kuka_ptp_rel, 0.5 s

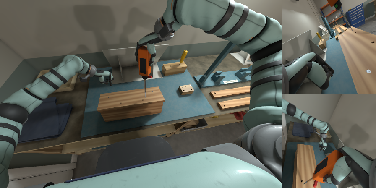R joints 84 64 -51 117 122 -86 64, 407 -80 354, -24 12 -96, 75 65 -10, 34, tips 1 14 102, 17 59 105, 7 62 107. L joints 57 46 -49 83 123 -74 -8, 503 101 143, -23 -19 -95, -38 92 -9, 0, tips 18 -37 68, 14 -40 104, 5 -36 63. Torso joints 298. Base. Head -10 52. Camera 104 -12 595, 55 -11 -83, -17 -98 1

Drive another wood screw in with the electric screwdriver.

R: PTP_REL {A1 1.83, A2 -2.11, A3 -1.30, A4 -0.41, A5 -0.55, A6 -0.45, A7 2.31}
R: GRIP(18.9)
